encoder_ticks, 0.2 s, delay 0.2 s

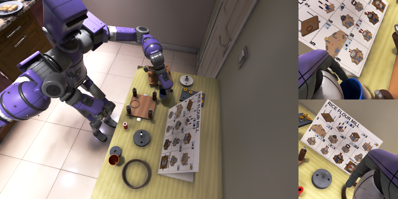R joints 152 68 -95 120 95 -76 35, 458 -215 1163, -1 0 -100, 94 34 -1, 18, tips 15 24 124, 15 70 125, 6 43 74, -10 40 66. L joints 94 51 -66 100 63 -64 24, 583 179 953, 0 0 -100, -92 40 0, 31, tips 15 -15 124, 15 -78 125, 6 -45 63, -10 -42 56. Torso joints 422. Base. Camera 806 -394 1786, -27 48 -83, 86 51 1
3773,2820,964,3408,3124,1180,2442,18,15,24,124,15,70,125,6,43,74,-10,40,66,3122,2630,1296,3191,2761,1322,2327,31,15,-15,124,15,-78,125,6,-45,63,-10,-42,56,422,0,0,2048

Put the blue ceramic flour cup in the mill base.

3774,2821,964,3408,3124,1180,2441,17,15,24,124,15,70,125,6,43,74,-10,40,65,3235,2622,1323,3230,2835,1199,2357,16,16,-26,123,16,-68,124,6,-45,63,-10,-42,57,421,0,0,2048
